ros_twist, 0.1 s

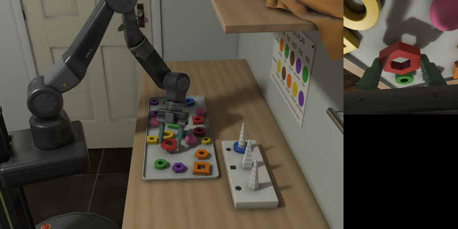R 469 -131 841, -26 -35 -90, 80 -60 0, 59. Base. Camera 154 -1232 1619, 25 83 -50, 95 -30 -3

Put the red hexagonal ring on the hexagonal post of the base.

twist: {linear: {x: 0.083, y: -0.153, z: 0.158}, angular: {x: 0.01, y: 0.00, z: 0.06}}
gripper: {position: 0.046}
cmd_vel: {linear: {x: 0.000, y: 0.000}, angular: {z: 0.00}}
